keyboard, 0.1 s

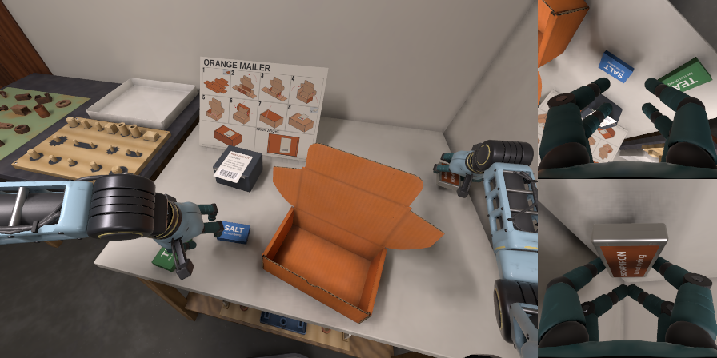R 555 501 489, 28 76 58, -90 0 44, 51, tips 18 -32 130, 19 35 131, -19 6 124, -19 -5 124. L -142 435 242, 15 92 37, -91 28 -31, 41, tips 18 28 131, 19 -28 131, -19 -28 131, -19 28 131. Base. Head -6 48. Camera 566, 0 75 67, 100 0 0

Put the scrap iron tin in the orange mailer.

R> x15
